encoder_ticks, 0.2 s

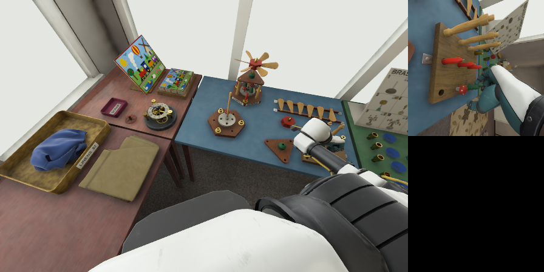R joints -22 55 86 11 -87 71, 182 -671 79, -55 -15 -82, 26 -96 0, 29, tips 15 16 124, 15 78 126, 6 44 74, -10 40 66, -21 39 59. Torso joints 442. Base. Camera 57 -29 732, 52 -18 -83, -32 -95 0
1799,2679,3026,2171,1057,2852,29,15,16,124,15,78,126,6,44,74,-10,40,66,-21,39,59,442,0,0,2048

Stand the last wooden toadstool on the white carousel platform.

1803,2677,3023,2169,1057,2849,29,15,17,124,15,77,126,6,44,74,-10,40,66,-21,39,59,442,0,0,2048
